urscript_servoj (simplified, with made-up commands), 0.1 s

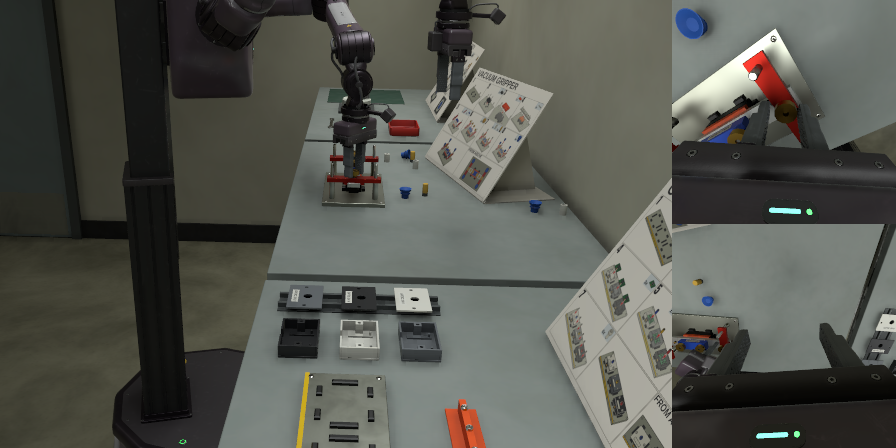R joints 147 45 -145 94 -79 35 130, 494 -350 1155, 0 0 -100, -10 -100 0, 79. L joints 95 -12 -108 85 -72 6 -44, 363 -133 930, 0 0 -100, -79 -61 0, 31. Torso joints 784. Base. Camera -57 -1633 1390, 23 91 -36, 97 -24 2
right: servoj([2.5579, 0.7832, -2.5273, 1.6433, -1.3792, 0.6162, 2.2629])
right: rq_move(72)
left: servoj([1.6517, -0.2126, -1.8791, 1.4885, -1.2491, 0.1037, -0.7746])
left: rq_move(183)
set_torso([0.784])
set_base([0.000, 0.000, 0.0000])

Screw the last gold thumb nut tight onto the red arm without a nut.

right: servoj([2.5566, 0.7829, -2.5275, 1.6432, -1.3782, 0.6159, 2.2636])
left: servoj([1.6489, -0.2109, -1.8758, 1.4916, -1.2536, 0.0945, -0.3029])
set_base([0.000, 0.000, 0.0002])
